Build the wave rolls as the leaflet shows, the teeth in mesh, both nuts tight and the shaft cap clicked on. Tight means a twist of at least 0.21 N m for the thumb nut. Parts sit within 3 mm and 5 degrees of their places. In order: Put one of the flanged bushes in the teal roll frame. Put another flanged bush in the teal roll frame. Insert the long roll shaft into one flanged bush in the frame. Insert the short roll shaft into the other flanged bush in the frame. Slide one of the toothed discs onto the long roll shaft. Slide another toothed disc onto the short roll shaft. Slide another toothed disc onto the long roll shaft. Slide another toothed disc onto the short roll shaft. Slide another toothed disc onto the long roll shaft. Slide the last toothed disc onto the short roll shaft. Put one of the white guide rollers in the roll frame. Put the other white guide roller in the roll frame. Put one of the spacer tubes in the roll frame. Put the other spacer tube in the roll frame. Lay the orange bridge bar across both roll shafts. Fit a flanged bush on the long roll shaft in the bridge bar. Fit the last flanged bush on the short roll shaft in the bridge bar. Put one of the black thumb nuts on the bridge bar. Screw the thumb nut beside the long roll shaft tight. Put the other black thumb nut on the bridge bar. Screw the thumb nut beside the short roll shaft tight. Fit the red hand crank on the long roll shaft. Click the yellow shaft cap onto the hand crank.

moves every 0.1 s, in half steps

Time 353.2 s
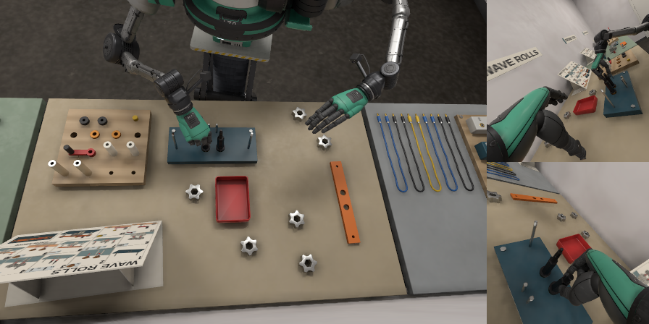C566 R490709355512599506556499417009t516529624i515561627m506545562r489543556l478542551e417693428 L578680358458587473573550547096t515512623i521394624m504394625r487393622l472396602e634635460

Rt500499500i500501500
Rt500499500i499501500
Rt500498500i500502499
Rt500498499i500503499
Rt500492500i500511499m500499504r500499502l500499501
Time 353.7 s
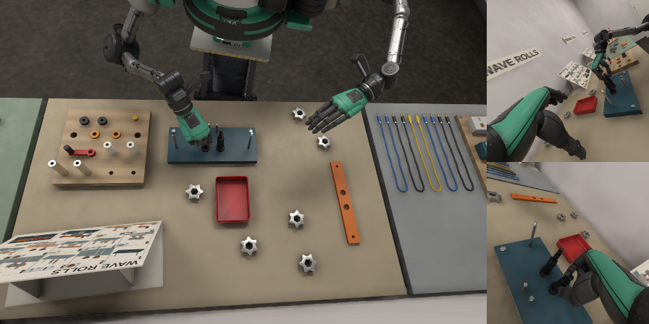C566 R490709355512599506556499417013t516527624i515563626m506545562r489543556l478542551e417693428 L578680358458587473573550547096t515512623i521394624m504394625r487393622l472396602e634635460

Rt499493500i499509500r500498506l501497503
Rt499497500m500499508r500499505l501498505
Rt500501500i500501500m500500506l501499503
Rt500502500m500500506r500500502l500500502
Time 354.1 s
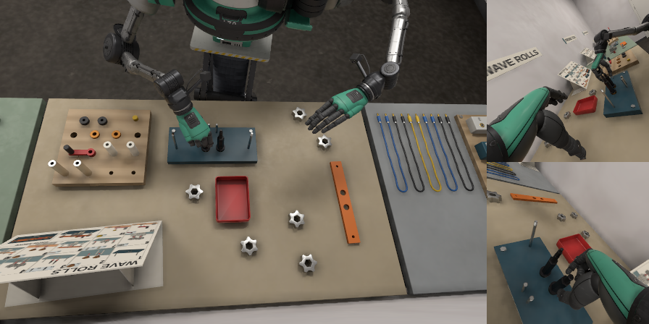C566 R490709355512599506556499417020t515522624i515571626m506544571r490541562l479539556e417693428 L578680358458587473573550547096t515512623i521394624m504394625r487393622l472396602e634635460

Rm500499503r500500502l500500502 Lr500502500
Rm500500502 Li501500500m501500500r500520501l501508504
Rm500500502r500500502 Li502500500r501552487l503537506
Rl501500502 Li502500500m502500500r502562457l507561486
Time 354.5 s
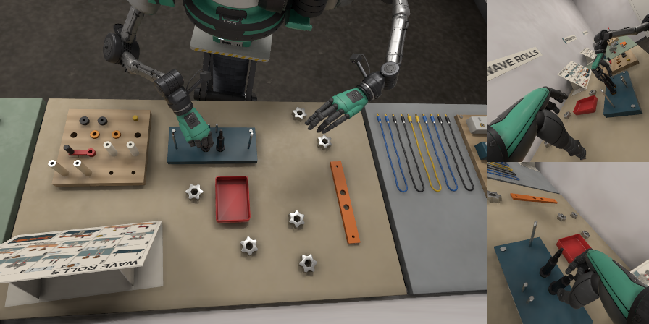C566 R490709355512599506556499417019t515523624i515571626m506543574r490541564l478539558e417693428 L578680358458587473573550547096t515512623i522395624m505394625r488432617l474420609e634635460

Rr500500502 Lr502542447l506555457
Rr500499501 Lr502514461l504527453
Rr500499501l500500501 Li501500500r501502487l500504472
Lr500500498l500499493
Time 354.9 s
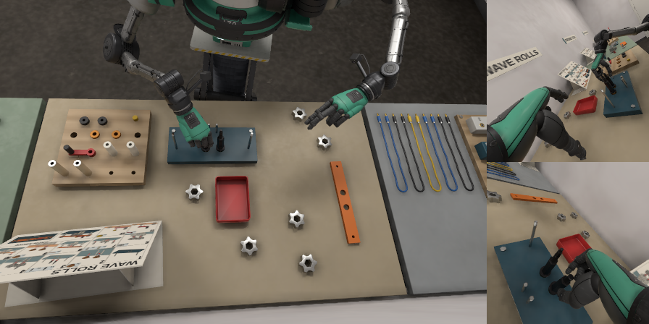C566 R490709355512599506556499417019t515523624i515571626m506543574r490540566l479539559e417693428 L578680358458587473573550547096t515512623i524395624m506394625r490460570l478462562e634635460

R498496500 L498498499t500498501i500506501m500503500r500500497l501499497
R498480500 L486492493504500499500t500492501i500511501m500508500
R500460500500498500500 L470486487506502499500t500489501i500514501m500512500
R500438500 L447490476510504498500t500488501i500512500m500512500
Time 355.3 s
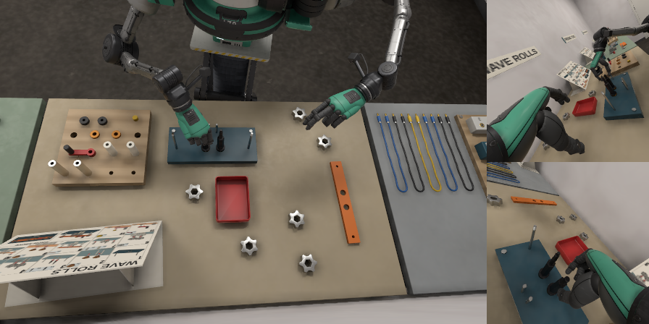C566 R489703355512599506556499417019t515523624i515571626m506543574r490540566l478539560e417693427 L574678356458588476573548548083t515503624i524408626m506404625r490460567l479461559e635634457

R496422501 L428498466514504497500t500488500i500510500m500512500
R473414498496496499500 L414508459517504494500t500489500i500504500m500510500
R446418497491490496500 L407514455519504493500t500495500i500503500m500505500
R421432497486486493500 L403518456519504495500t500497500
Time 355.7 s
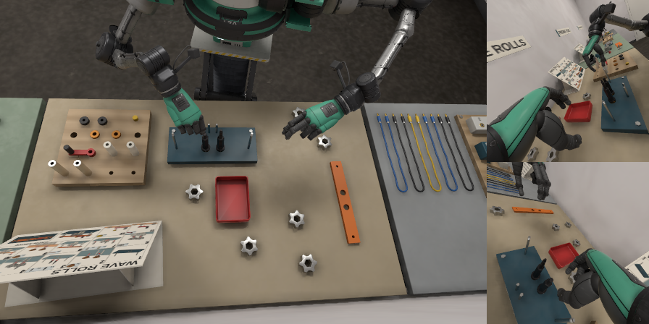C566 R482686354513599502560494420019t515523624i515571626m506543574r490540566l478539560e414688422 L556680348461591489577539551063t515492624i524415626m506414625r490460567l479461559e638633437

R407448498484482492500e453484544 L403520456519502495500t500490500i500507500m500504500r500500498l500500499
R398460496481480490500e456488556 L403524456519502493500t500498500i500501500m500502500r500500499l500501500
R396468495481480488500e463490559 L404526453519504493500t500491499i500504499m500506499r500500498l500500499
R393476493481480488500e473494556 L406528453517504494500t500504500i500497500m500499500r500500501l500500501
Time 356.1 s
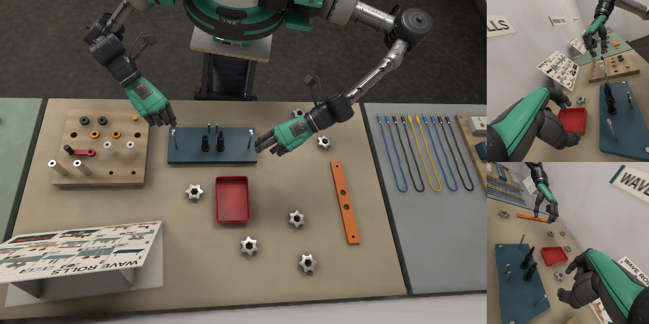C566 R461678353521597490569478431019t515523624i515571626m506543574r490540566l478539560e404685432 L536686339464593504580528553052t515485624i524419625m506418625r490460565l479461559e633639411

R391482494483480488500e485498547 L407532455517504494500
R389486494483480488500e492500535 L407534455517504494500r500500501
R389490494482480486500e497502519 L409536456519504493500
R389498492484480485500 L409540456517502494500
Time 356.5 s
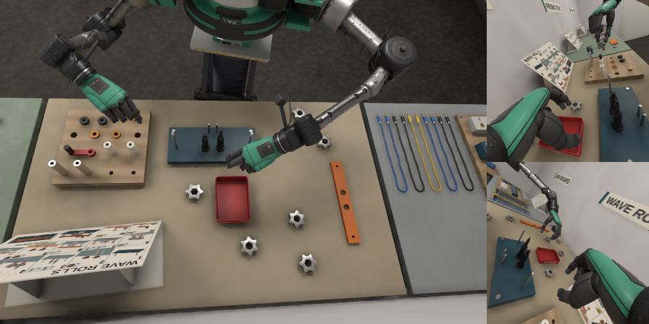C566 R439675352532593481575463446019t515523624i515571626m506543574r490540566l478539560e402685440 L516693331468593519582518554060t515490625i524416626m506416625r490460566l479461560e619644389

R393504493484482485500 L411542456517502494500
R405510492486482487500 L411546456517504494500e400518428
R420516495489484490500 L413550457517504494500
R443520495492490494500 L416554459515504494500
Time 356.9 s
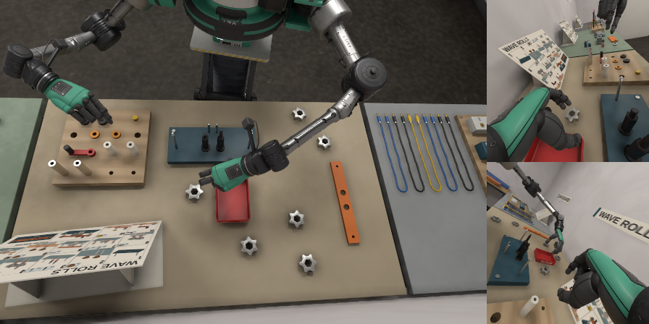C566 R420677350543587477577451459019t515523624i515571626m506543574r490540566l478539560e402684438 L498703322472591532585507553060t515490625i524416626m506416625r490460566l479461560e598649373

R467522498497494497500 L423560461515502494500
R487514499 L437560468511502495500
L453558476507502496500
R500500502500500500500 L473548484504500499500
